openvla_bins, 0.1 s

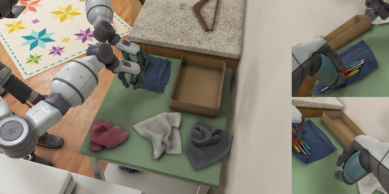R -70 -60 1334, 1 65 76, 99 -12 9, 13, tips 22 41 153, 30 75 154, 6 75 154. L -43 -167 1516, 30 67 68, -93 4 37, 9, tips 21 -42 154, 30 -70 155, 5 -72 155. Camera 1079, -1 -65 -76

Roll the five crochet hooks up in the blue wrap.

128 128 128 128 128 128 28 128 128 128 128 128 128 128 128 128 128 128 128 128 128 128 0 128 128 128 128 128 128 128 128 128
